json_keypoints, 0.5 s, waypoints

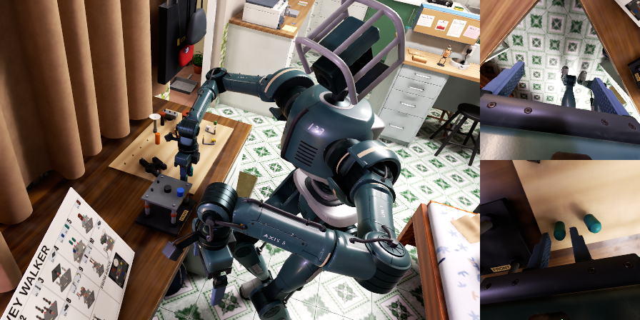R 381 -255 55, 0 0 -100, -63 -77 0, 32. L 496 310 292, 0 0 -100, 0 -100 0, 110. Base. Camera 672 685 930, -37 -69 -62, -92 37 15
{"right": {"points": [381.3, -254.4, 174.9, 397.7, -234.7, 54.8, 364.6, -275.2, 55.0]}, "left": {"points": [495.6, 309.6, 411.8, 495.7, 244.6, 291.8, 495.5, 374.6, 291.7]}, "base": [0.0, 0.0, 0.000]}

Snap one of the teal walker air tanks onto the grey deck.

{"right": {"points": [382.6, -255.9, 155.3, 399.2, -235.4, 35.3, 366.0, -275.8, 35.2]}, "left": {"points": [495.9, 309.6, 411.6, 495.7, 244.6, 291.6, 495.6, 374.6, 291.6]}, "base": [0.0, 0.1, 0.000]}
